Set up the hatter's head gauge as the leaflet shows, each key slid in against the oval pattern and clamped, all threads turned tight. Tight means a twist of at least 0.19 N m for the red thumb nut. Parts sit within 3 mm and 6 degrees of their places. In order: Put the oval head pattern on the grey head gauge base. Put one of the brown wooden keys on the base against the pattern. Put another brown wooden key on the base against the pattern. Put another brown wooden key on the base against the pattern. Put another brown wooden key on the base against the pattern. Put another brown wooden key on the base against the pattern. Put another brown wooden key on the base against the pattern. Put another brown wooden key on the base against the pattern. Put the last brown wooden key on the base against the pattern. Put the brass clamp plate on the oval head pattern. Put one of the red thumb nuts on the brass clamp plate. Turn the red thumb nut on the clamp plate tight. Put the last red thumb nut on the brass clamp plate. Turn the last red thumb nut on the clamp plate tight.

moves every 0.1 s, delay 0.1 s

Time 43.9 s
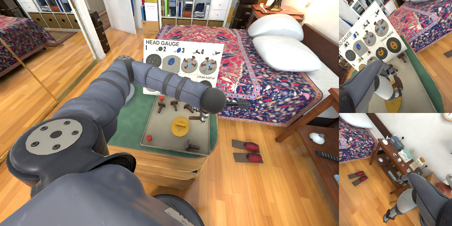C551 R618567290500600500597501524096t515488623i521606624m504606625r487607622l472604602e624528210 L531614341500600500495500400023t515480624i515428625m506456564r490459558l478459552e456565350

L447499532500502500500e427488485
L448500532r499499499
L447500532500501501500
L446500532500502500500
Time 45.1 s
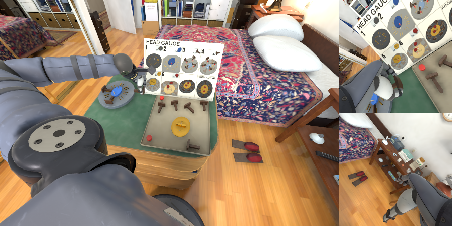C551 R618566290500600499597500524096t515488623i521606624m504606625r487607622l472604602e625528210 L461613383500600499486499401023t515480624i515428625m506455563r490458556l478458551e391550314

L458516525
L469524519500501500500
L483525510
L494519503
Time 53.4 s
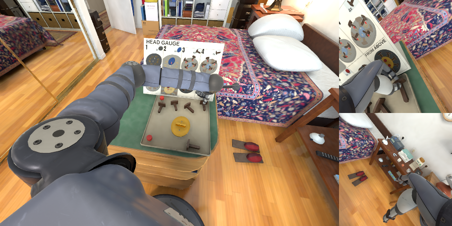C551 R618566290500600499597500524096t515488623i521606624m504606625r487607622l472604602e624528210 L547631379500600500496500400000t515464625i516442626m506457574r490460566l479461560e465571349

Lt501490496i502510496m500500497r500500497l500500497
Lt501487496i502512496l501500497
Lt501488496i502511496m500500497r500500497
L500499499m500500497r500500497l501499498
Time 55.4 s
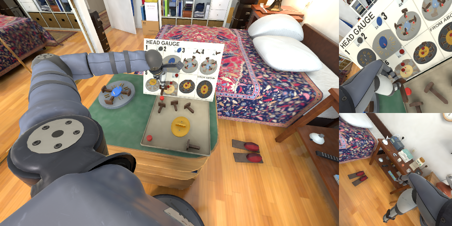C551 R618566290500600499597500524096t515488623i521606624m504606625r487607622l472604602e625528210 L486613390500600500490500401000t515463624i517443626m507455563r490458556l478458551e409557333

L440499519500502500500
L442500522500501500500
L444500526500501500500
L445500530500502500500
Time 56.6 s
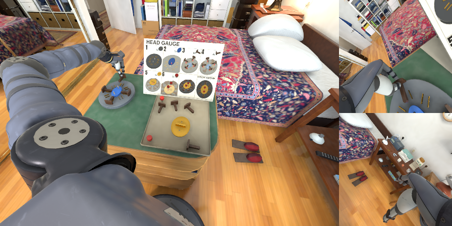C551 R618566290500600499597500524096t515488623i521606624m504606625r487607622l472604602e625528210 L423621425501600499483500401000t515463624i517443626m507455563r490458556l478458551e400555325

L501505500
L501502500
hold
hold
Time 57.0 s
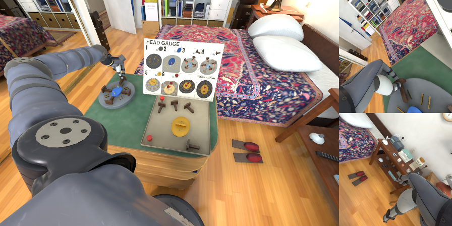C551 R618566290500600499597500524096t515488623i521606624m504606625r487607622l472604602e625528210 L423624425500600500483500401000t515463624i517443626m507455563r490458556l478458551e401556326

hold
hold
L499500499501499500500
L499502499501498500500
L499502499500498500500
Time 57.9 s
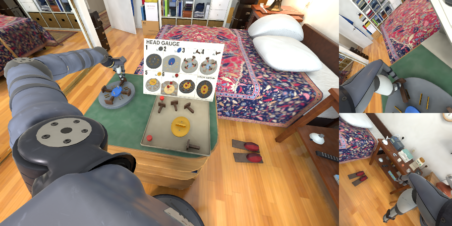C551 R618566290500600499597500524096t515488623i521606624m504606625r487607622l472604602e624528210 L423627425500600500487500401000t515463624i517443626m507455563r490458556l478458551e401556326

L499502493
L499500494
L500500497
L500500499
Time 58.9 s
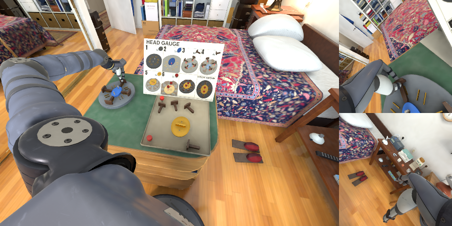C551 R618566290500600499597500524096t515488623i521606624m504606625r487607622l472604602e625528210 L423628422500600500488500401000t516463624i516443626m507455563r490458556l478458551e399555325

L500499500t501503500i500497500
L500497500t501504500i500496500
L500490500t500511500i499489500m500502503r500500503l501501504
L501483499500502499500t499519500i499482500m500501507r500501504l500501503
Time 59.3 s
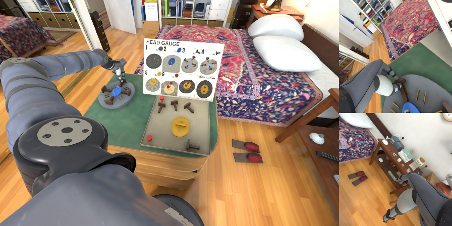C551 R618566290500600499597500524096t515488623i521606624m504606625r487607622l472604602e625528210 L423627422500600500488500401005t516467624i516439626m507455563r490458556l478458551e399555325

L506473492500507499500t499517500i499484500m500501505r500502507l501502506
L514466483500514500500m500500506l500501503
L523474473500522500500m500500505r500499503l500500503
L530487466500529500500m500500505r500500502l500500502
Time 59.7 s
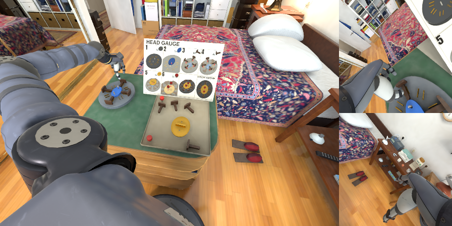C551 R618566290500600499597500524096t515488623i521606624m504606625r487607622l472604602e625528210 L426616419500600500477500403031t515485625i515421626m507457569r490460563l478461556e396552321

L533496462500532500500r500500502
L534499462499533500500
L534501462499533500500r500501501l501500501
L534501461499533500500
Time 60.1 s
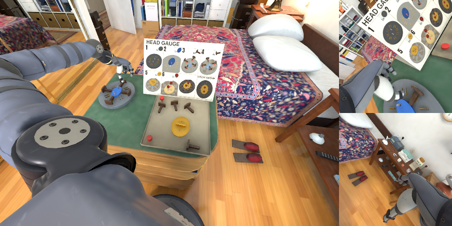C551 R618566290500600499597500524096t515488623i521606624m504606625r487607622l472604602e625528210 L439613404499600501436500423033t515486624i515421626m507457574r490459565l478461558e392549315

L534500461499533499500
L533500462499533499500l500500501
L533501462499533500500
L534501461499533500500
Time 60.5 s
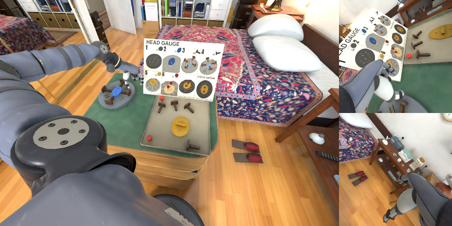C551 R618566290500600499597500524096t515488623i521606624m504606625r487607622l472604602e625528210 L454613387500600501407500462033t515487624i515421626m507457574r490460566l479461559e391549314

L534500462499533499500
L534500462499533499500
L534501461499533500500
L533501462500533500500
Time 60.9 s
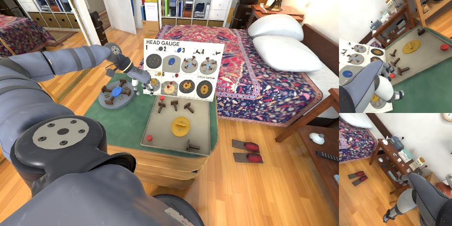C551 R618566290500600499597500524096t515488623i521606624m504606625r487607622l472604602e625528210 L469613370500600500401500511033t515487624i515421626m507457574r490460566l479461560e394551318

L533500462500532500500
L534500462499532500500
L533500462499532500500e526509526
L533500463500532500500e530508525
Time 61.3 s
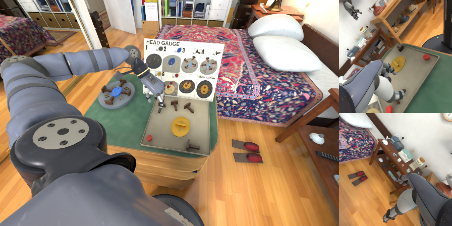C551 R618566290500600499597500524096t515488623i521606624m504606625r487607622l472604602e625528210 L484613354500600501418500558033t515487624i515421626m507457574r490460566l479461560e402555327

L533500463500532500500e535509526
L533500462499532500500e540510526
L533500462499532500500e544509525
L533500462500532500500
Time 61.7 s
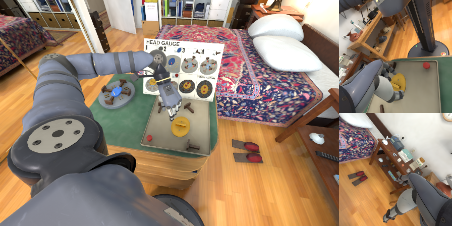C551 R618566290500600499597500524096t515488623i521606624m504606625r487607622l472604602e625528210 L499613337500600500455500589033t515487624i515421626m507457574r490460566l479461560e417559338

L533501462500532500500
L533504463500531500500
L528514467500527500500
L522523474500522500500
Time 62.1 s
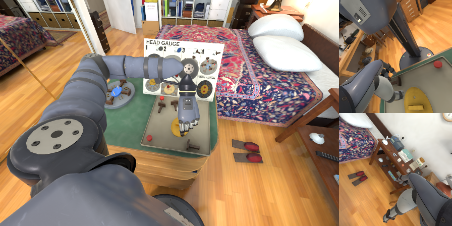C551 R618566290500600499597500524096t515488623i521606624m504606625r487607622l472604602e625528210 L513614321500600501503499600033t515487624i515421626m507457574r490460566l479461560e440564348

L513524485500513500500e527509502
L504519495500505500500
L500511500
L500506500
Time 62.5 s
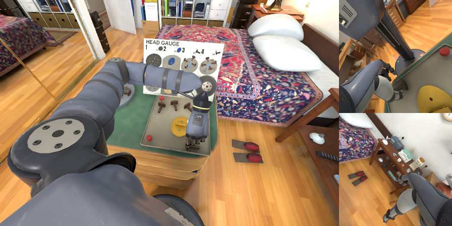C551 R618566290500600499597500524096t515488623i521606624m504606625r487607622l472604602e624528210 L520623314500600501524499597033t515486624i515421626m507457574r490460566l479461560e453568349

hold
hold
hold
hold
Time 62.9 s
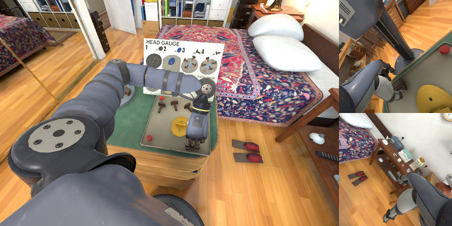C551 R618566290500600499597500524096t515488623i521606624m504606625r487607622l472604602e624528210 L520625314500600501524499597033t515486624i515421626m507457574r490460566l479461560e453569349

hold
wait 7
L499500499499498500500
L499500498499496500500
L500500499500496500500
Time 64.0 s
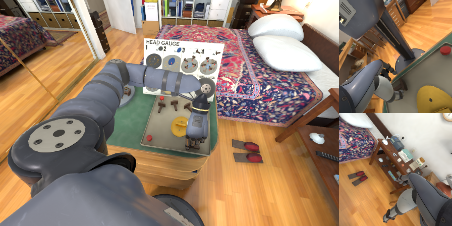C551 R618566290500600499597500524096t515488623i521606624m504606625r487607622l472604602e624528210 L520625314500600500522500598033t515486624i515421626m507457574r490460566l479461560e453569349

L500500499
L500500499500498500500
hold
hold
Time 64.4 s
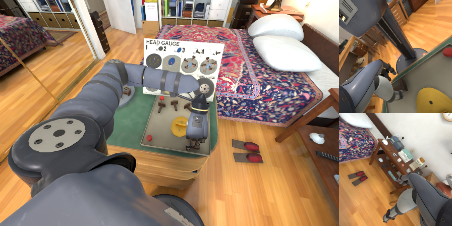C551 R618566290500600499597500524096t515488623i521606624m504606625r487607622l472604602e624528210 L520625313500600500518500598033t515486624i515421626m507457574r490460566l479461560e452569349

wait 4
L500500500500501500500
L500500501500503500500
L500500501500503500500
L500500501500502500500
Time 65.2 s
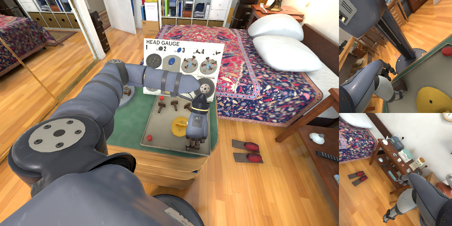C551 R618566290500600499597500524096t515488623i521606624m504606625r487607622l472604602e624528210 L520625313500600500521500598033t515486624i515421626m507457574r490460566l479461560e452569349

hold
L500500500500501500500
hold
hold
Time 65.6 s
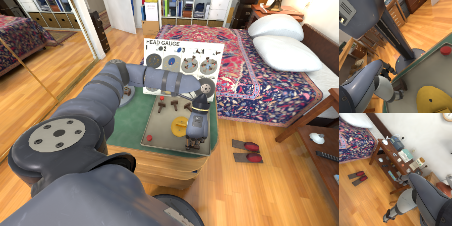C551 R618566290500600499597500524096t515488623i521606624m504606625r487607622l472604602e624528210 L520625314500600500523500597033t515486624i515421626m507457574r490460566l479461560e453569349

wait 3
L500507500
L500514500
L500517500500501500500
L500515500
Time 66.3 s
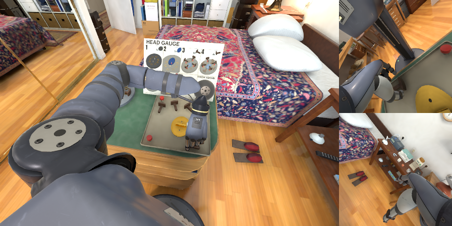C551 R618566290500600499597500524096t515488623i521606624m504606625r487607622l472604602e624528210 L520628314500600500523500597033t515486624i515421626m507457574r490460566l479461560e453571349

L500510500
L500505500
hold
hold
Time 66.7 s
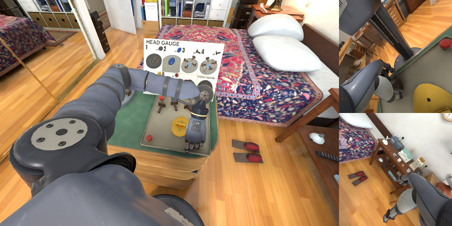C551 R618566290500600499597500524096t515488623i521606624m504606625r487607622l472604602e624528210 L520633314500600500523500597033t515486624i515421626m507457574r490460566l479461560e453573348

hold
Lt500495500i500505500
L500500500500499500500
Lt500495500i500506500
Lt500496500i500506500
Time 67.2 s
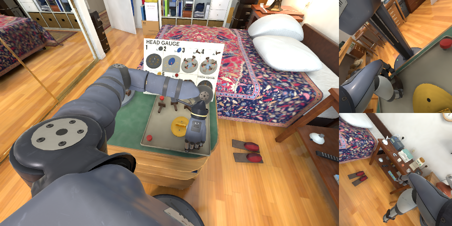C551 R618566290500600499597500524096t515488623i521606624m504606625r487607622l472604602e624528210 L520633314500600500523500597027t515483625i515425626m507457574r490460566l479461560e453573348

Lt500496500i500506500
Lt500499499i500503499
Lt500494499i500506498m500500499r500499499l500500499
Lt500489498i501510497m500500497r500500497l500500497
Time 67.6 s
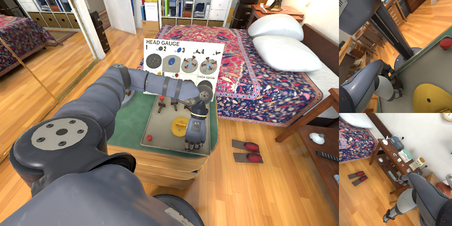C551 R618566290500600499597500524096t515488623i521606624m504606625r487607622l472604602e624528210 L520633314500600500523500597025t515482624i515428626m507457574r490460566l479461560e453573348

Lt500487498i501511498l501500497
Lm500500497r500500497
L500499500t501488498m500500497r500500497l501499498
L500497500m500500497l501500498
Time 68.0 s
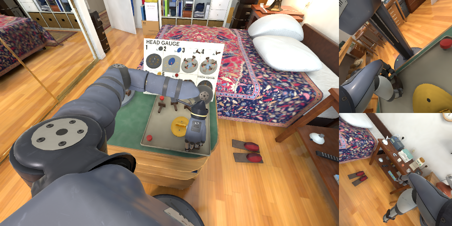C551 R618566290500600499597500524096t515488623i521606624m504606625r487607622l472604602e624528210 L520633314500600500523500597023t515480624i515428625m507457571r490460562l479461557e453573348

L500490500500501500500m500500497r500500497l500500498
L499482500m500500497l500500498
L497468501500499500500i502512498m500500497r500499497l500500498
L493459505500494500500e485478503
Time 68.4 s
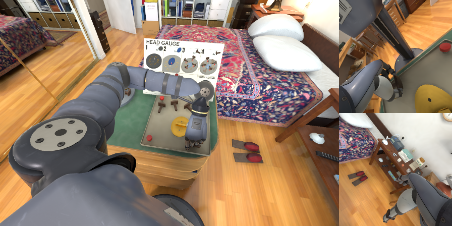C551 R618566290500600499597500524096t515488623i521606624m504606625r487607622l472604602e624528210 L519627314500600500523500597023t515480624i515428625m507457567r490460559l479460554e453571348

L480464515500484500500m500500497r500499498l500499498
L467476525500474500500
L460488530500468500500
L459496531499467500500m500499499r499499499l500499499
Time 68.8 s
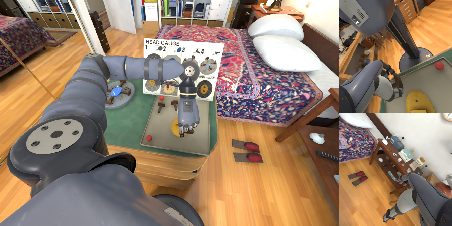C551 R618566290500600499597500524096t515488623i521606624m504606625r487607622l472604602e624528210 L509613322500600500494500600023t515480624i516428625m507457564r490459557l478459552e437563347

L460500531500468500500
L460501531500468500500
L460500530500468501500m500499500r500498499
L460500530500468501500
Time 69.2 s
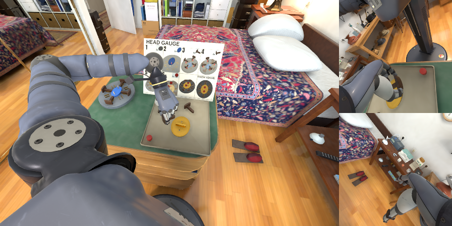C551 R618566290500600499597500524096t515488623i521606624m504606625r487607622l472604602e624528210 L491613335500600500447500585024t515480624i516428625m507456563r490458556l478458551e410558334

L460500531500468500500
L460500531500467500500
L460500531501467500500
L460500530501468500500e478488468
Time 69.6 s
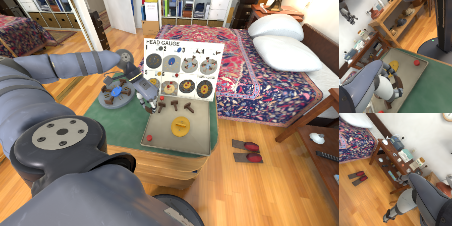C551 R618566290500600499597500524096t515488623i521606624m504606625r487607622l472604602e625528210 L473613348500600500413500549024t515480624i516428625m507455563r490457556l478458551e394551319

L460500530500468500500e482492471
L460500531500468500500
L460500531501468501500
L460500530501468501500
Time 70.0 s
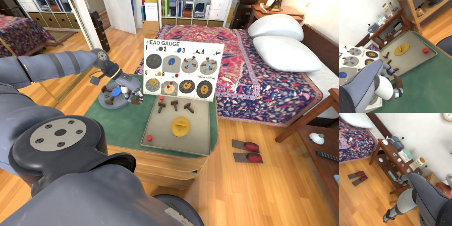C551 R618566290500600499597500524096t515488623i521606624m504606625r487607622l472604602e625528210 L455613362500600500400500502024t515480624i516428625m507455563r490457556l478458551e386547306

L460501530500468500500
L461505530500468500500t502489498
L467515526501473500500
L474525520501479501500
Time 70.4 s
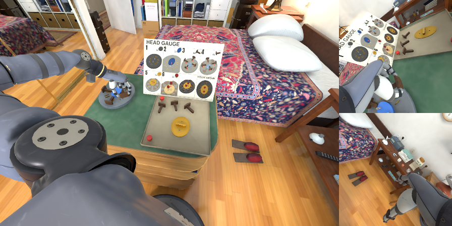C551 R618566290500600499597500524096t515488623i521606624m504606625r487607622l472604602e625528210 L438615375500600500411500455024t515480624i516428625m507455563r490457556l478458551e383544299

L485525511500488501500
L496521504500496500500
L501513500
L500506500501500501500
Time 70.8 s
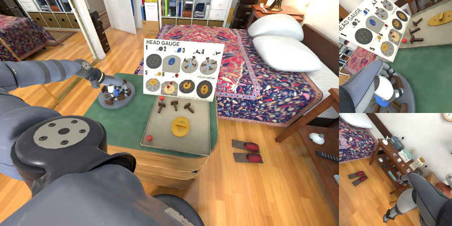C551 R618566290500600499597500524096t515488623i521606624m504606625r487607622l472604602e625528210 L432625379500600499418500442024t516480624i516428625m507455563r490457556l478458551e384544300

hold
hold
hold
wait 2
L501503499
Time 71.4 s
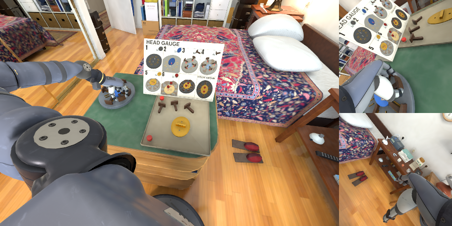C551 R618566290500600499597500524096t515488623i521606624m504606625r487607622l472604602e625528210 L432626379500600500419500442024t516480624i516428625m507455563r490457556l478458551e384545301

L501506499
L500507500
L498506502
L497504504
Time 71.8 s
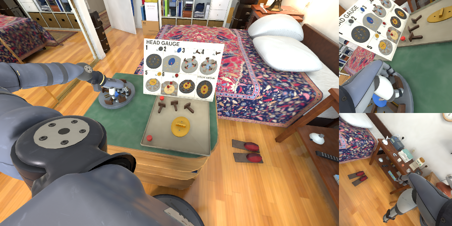C551 R618566290500600499597500524096t515488623i521606624m504606625r487607622l472604602e625528210 L432628379500600500418500442024t516480624i516428625m507455563r490457556l478458551e384545301

L497501504
L498500503
L498500502
L499500501
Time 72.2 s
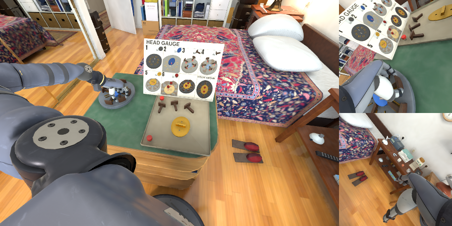C551 R618566290500600499597500524096t515488623i521606624m504606625r487607622l472604602e625528210 L431629381500600500418500442024t516480624i516428626m507455563r490457556l478458551e385546303

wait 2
Lt500494499i500506499
L500500500500499499500t499500500i500501500
Lt500502500i500498500
L500499500500501500500t500503500i500497500
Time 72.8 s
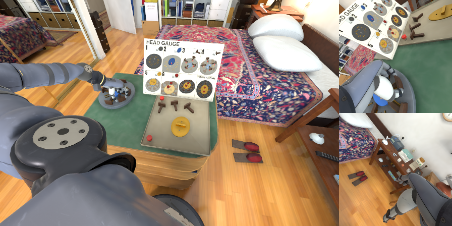C551 R618566290500600499597500524096t515488623i521606624m504606625r487607622l472604602e625528210 L431629381500600500419500442025t516481624i515428626m507455563r490457556l478458551e385546303

L500498500t500503500i500496500
L500496500t500504500i500494500m500501503r500501502l500501501
L500491500m500501507r500504504l501503503
L501485500m500502507r500501505l500501504
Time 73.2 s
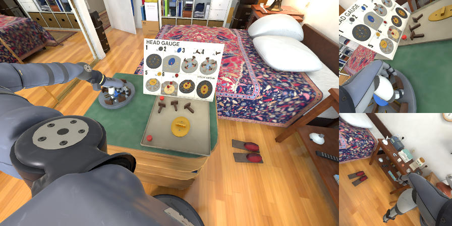C551 R618566290500600499597500524096t515488623i521606624m504606625r487607622l472604602e625528210 L431628381500600500418500442031t516485624i515423626m507455563r490457556l478459551e385546302

L508474499m500500506r500501503l500501503
L519466498m500500505r500499505l500500502
L537472495l500500503
L552483494
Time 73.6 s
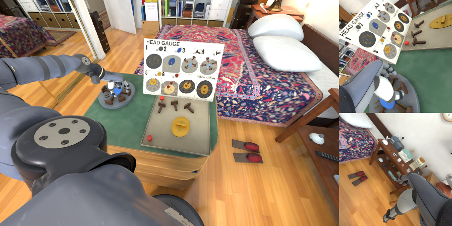C551 R618566290500600499597500524096t515488623i521606624m504606625r487607622l472604602e625528210 L435618381500600500418500442033t516487624i515420626m507456572r490459561l478461555e384543300

L560493494500499500500r500500502l501500502e510505521
L562499495l501500502
L561500494r500501501
L561500493r500501501l500500501
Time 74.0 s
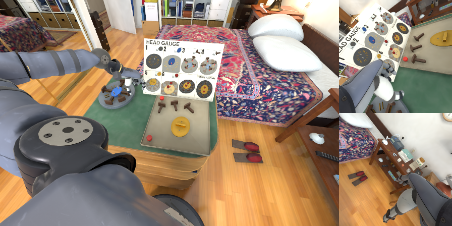C551 R618566290500600499597500524096t515488623i521606624m504606625r487607622l472604602e625528210 L460613378500600500419500442034t516487624i515420626m507456574r490459565l479461558e388545309

L561499494
L561499494
L561500494500499500500
L561500494
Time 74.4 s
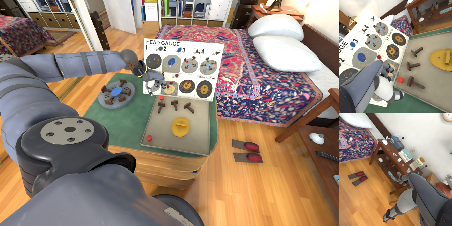C551 R618566290500600499597500524096t515488623i521606624m504606625r487607622l472604602e625528210 L487613376500600500419500442034t516487624i515420626m507456574r490460566l478461559e398553323

L561502494
L558505494e545519529
L548515494e538517521
L536522496
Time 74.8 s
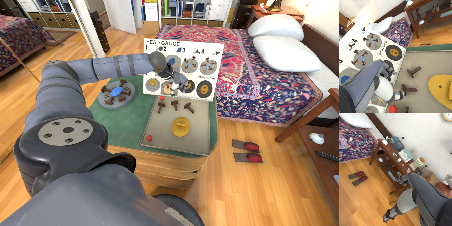C551 R618566290500600499597500524096t515488623i521606624m504606625r487607622l472604602e624528210 L513615374500600500419500441034t516487624i515420626m507456574r490460566l478461559e416564337

L519524497
L506518499
L500511500
L500505500
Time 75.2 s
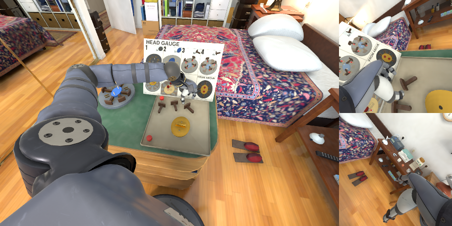C551 R618567290500600499597500524096t515488623i521606624m504606625r487607622l472604602e624528210 L523624373500600500419500441034t516487624i515420626m507456574r490460566l478461559e425570341

hold
hold
hold
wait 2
L500507500
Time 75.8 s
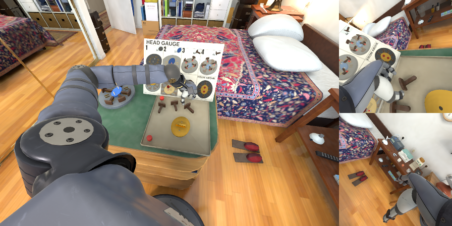C551 R618567290500600499597500524096t515488623i521606624m504606625r487607622l472604602e625528210 L523625373500600500419500441034t516487624i515420626m507456574r490460566l478461559e425570341

L500515500
L500517500
L500515500
L500511500
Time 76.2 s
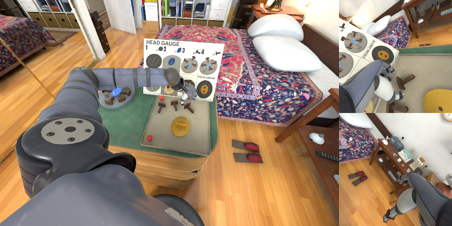C551 R618567290500600499597500524096t515488623i521606624m504606625r487607622l472604602e625528210 L523630373500600500419500441034t516487624i515420626m507456574r490460566l478461559e425572341

L500505500
hold
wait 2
Lt500495500i500505500
hold
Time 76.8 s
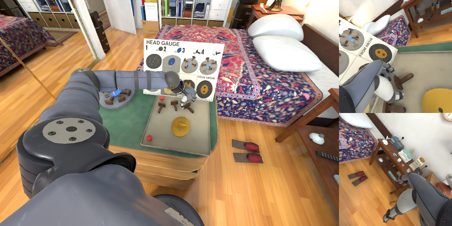C551 R618567290500600499597500524096t515488623i521606624m504606625r487607622l472604602e625528210 L523633373500600500419500441034t516487624i515420626m507456574r490460566l478461559e426573341

L500500500500499500500t499495500i499505500
Lt499496500i499506500
Lt500496500i500506500
Lt500501500i500502500
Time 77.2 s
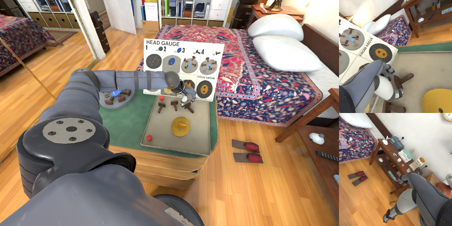C551 R618567290500600499597500524096t515488623i521606624m504606625r487607622l472604602e625528210 L523633373500600500420500440026t515482624i515426626m507456574r490460566l478461559e426573341

Lt500496500i501505499
Lt500491499i501509498m500500497r500500497l501500498
Lt501487498i502511497
Lm500500497r500500497l501500497
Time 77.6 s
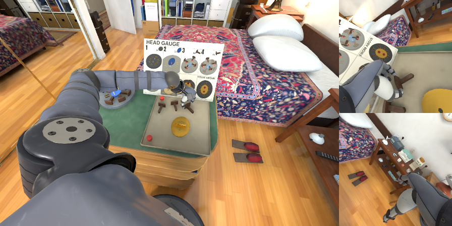C551 R618567290500600499597500524096t515488623i521606624m504606625r487607622l472604602e625528210 L523633373500600500420500440024t515481625i515428626m507456573r490460565l478461559e426573341

L500499500t501487498i501512498m500500497r500500497
L500497500m500500497l501500498
L500491500500501500500m500500497r500500497l500500498
L499484500
